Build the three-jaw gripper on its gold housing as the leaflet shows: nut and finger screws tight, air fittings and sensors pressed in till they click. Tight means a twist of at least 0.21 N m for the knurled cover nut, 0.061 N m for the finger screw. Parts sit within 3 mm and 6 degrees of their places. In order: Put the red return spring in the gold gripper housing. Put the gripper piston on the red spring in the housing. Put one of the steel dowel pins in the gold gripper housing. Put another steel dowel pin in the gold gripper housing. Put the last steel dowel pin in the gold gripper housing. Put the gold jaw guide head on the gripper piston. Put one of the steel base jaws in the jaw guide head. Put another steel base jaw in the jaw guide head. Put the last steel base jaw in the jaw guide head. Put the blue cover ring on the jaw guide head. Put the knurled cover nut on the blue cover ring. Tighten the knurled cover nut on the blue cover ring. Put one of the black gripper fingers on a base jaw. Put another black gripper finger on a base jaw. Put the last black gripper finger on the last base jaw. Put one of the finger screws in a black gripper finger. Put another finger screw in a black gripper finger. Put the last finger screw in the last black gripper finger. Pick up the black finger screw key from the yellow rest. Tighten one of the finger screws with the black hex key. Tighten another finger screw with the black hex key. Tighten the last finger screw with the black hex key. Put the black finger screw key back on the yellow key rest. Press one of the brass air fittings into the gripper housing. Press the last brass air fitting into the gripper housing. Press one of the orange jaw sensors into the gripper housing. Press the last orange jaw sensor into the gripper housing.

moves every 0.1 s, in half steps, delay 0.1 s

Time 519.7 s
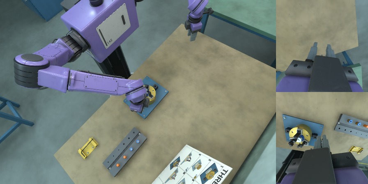C564 R480689318499600499461499408007e407593321 L551696423501600501482500598032e541641506

R573494584501558498500e582474550
R559518570501546498500
R544538550501534498500
R525552527501520498500
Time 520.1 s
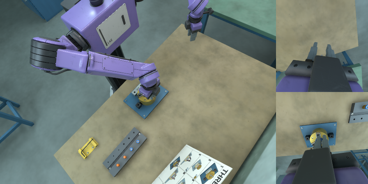C564 R490690330499600499437499422007e418590327 L552696423500600500482500598032e541641506

R511556512
R505546503
R502532501
R502516501
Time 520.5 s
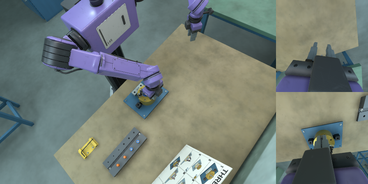C564 R492700333499600500432499427007e427593329 L551696423500600500482500598032e541641506

R500506500
hold
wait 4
R499500502
R495500504501500498500
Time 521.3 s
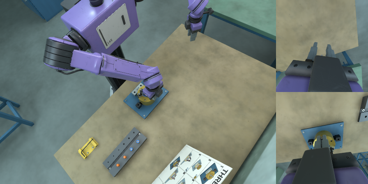C564 R492700333499600500432499426007e427593329 L551696423500600500482500598032e541641506

R491500506
R490500508
R490504508
R494508505
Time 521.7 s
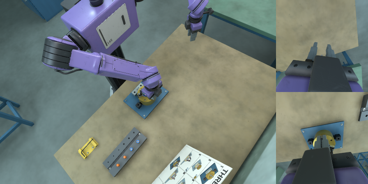C564 R491700334500600500432500426007e426592329 L551696423500600500482500598032e541641506

R496510502
R497512501
R497512501
R499514502e503510492
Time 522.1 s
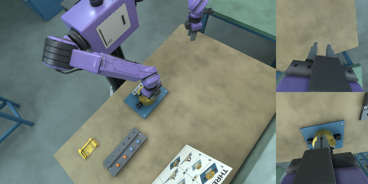C564 R490702334500600500432500427007e427593329 L551696423500600500482500598032e541641506

R500510500e503508492
R500506500
hold
hold
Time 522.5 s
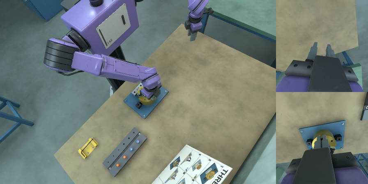C564 R490704335500600500432500426007e427594328 L551696423500600500482500598032e541641506

R500502500500500500516
hold
hold
hold
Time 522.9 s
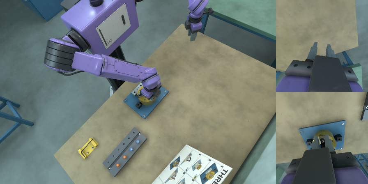C564 R490704335500600500432500426023e427594328 L551696423500600500482500598032e541641506

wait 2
R500482500
R498462499
R495432497500502500500
R486416493500506500500
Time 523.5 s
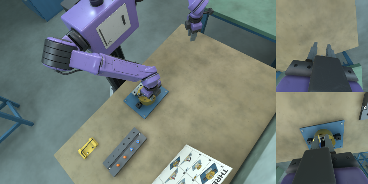C564 R490700334500600500432500427023e426593329 L552696423500600500482500598032e541641506

R457432475500522500500e430466503
R424464455500536500500
R398498440502548501500
R390516434502552501500
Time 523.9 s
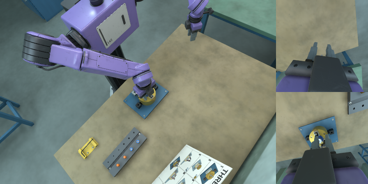C564 R481690329501600500422500437023e415587329 L552696423500600500482500598032e541641506

R388524433502554501500e422490497
R387526434499554502500e423494498
R387526434499554502500
R387526434499554502500
